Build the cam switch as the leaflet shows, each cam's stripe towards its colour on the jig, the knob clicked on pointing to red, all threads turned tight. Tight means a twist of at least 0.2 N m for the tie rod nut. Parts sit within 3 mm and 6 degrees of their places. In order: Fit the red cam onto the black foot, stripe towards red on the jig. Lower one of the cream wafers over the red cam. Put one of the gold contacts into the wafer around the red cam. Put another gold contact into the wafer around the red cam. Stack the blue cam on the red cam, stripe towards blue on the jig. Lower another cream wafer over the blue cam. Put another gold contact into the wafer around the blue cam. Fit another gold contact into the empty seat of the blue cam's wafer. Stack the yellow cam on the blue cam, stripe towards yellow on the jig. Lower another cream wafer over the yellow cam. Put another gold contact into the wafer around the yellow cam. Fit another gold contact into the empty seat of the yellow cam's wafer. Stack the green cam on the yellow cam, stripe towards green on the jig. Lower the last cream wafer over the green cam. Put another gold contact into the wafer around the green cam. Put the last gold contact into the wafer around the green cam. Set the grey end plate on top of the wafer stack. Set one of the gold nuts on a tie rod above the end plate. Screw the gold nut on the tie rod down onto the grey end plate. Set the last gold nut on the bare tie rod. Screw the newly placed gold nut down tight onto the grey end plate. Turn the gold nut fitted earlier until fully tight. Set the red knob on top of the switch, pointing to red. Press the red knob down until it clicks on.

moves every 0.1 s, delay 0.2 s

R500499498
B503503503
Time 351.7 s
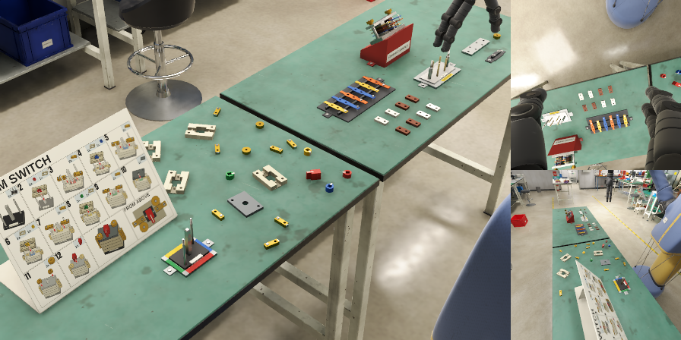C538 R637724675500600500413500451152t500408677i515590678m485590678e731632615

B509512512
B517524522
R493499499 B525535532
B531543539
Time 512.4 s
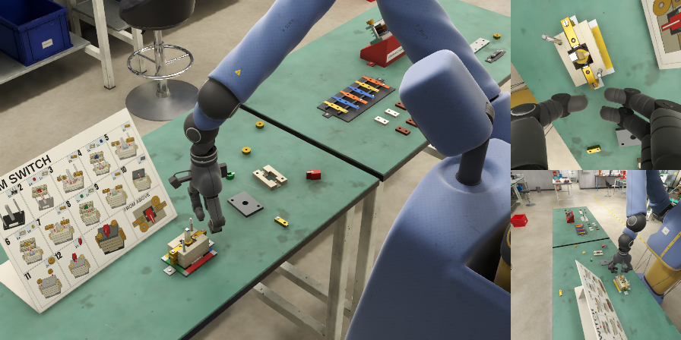C538 R472791571503600495465506593024t500475659i515523661m485520660e552636606

R501478506501532500500e517498514
R502487508500541500500i500500499e514506521
R502495510500546500500e512513527
R502498513500548500500e511514527
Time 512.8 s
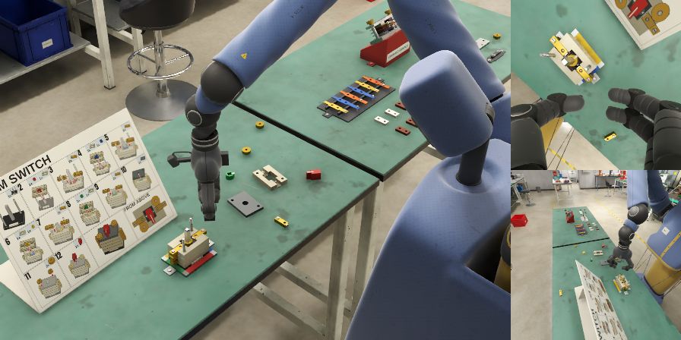C538 R472782573501600495502505600032t500472658i515527661m485526660e559634609

R503500514500549500500e511515527
R503499516500550501500e512514526
R504499519500550501500e513515525
R504499521500550500500e512514523
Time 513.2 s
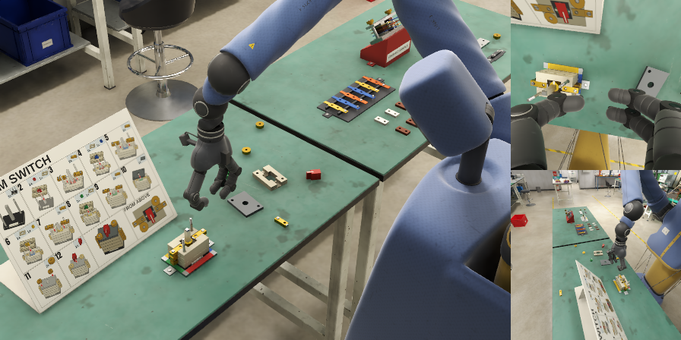C538 R473782580497600495568506573031t500472658i515526660m485526660e565639620

R504499522499551500500e511514521
R504499522499551500500e510513518
R504499522500550500500e509513517
R504499522500550500500e508514516
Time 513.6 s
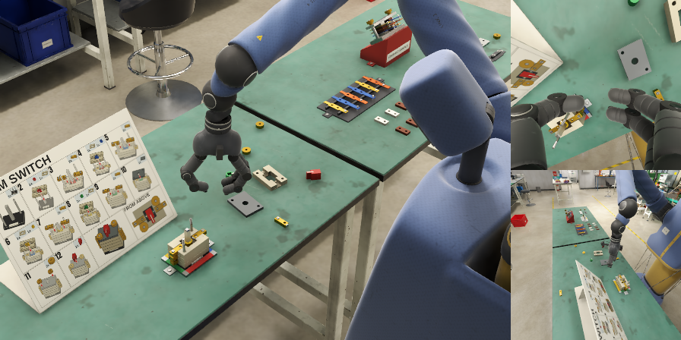C538 R475782590493600498600507506031t500472658i515526660m485526660e571645630

R504499522500551501500e507513515
R504499522500551501500e506513513
R503499522499551500500e505513513
R503500522499551500500e503514512
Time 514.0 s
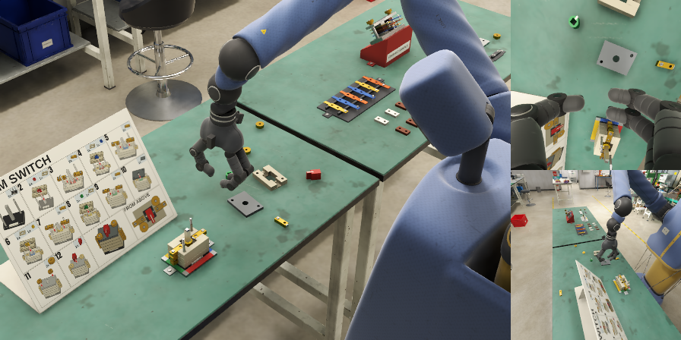C538 R476782600492600502576508436031t500472658i515526660m485526660e575650637

R503499522499551500500e504513512
R504499522499551501500e504513511
R504499522499551501500e504514512
R503499522499551501500e503515512
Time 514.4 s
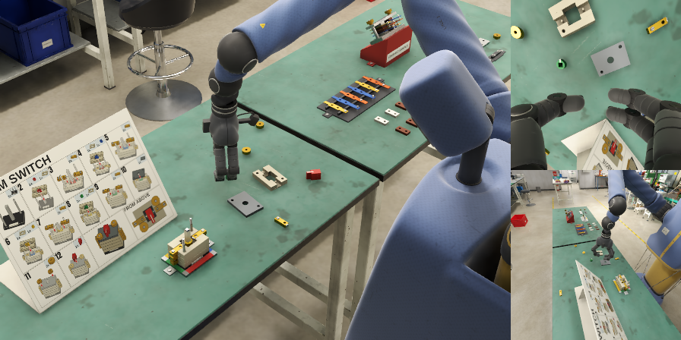C538 R478782610494600505511506401031t500472658i515526660m485526660e578655642

R503499522499551500500e503515511
R504500522498551500500e504516512
R503499521498550501500e505516512
R503501519499550501500e504517512
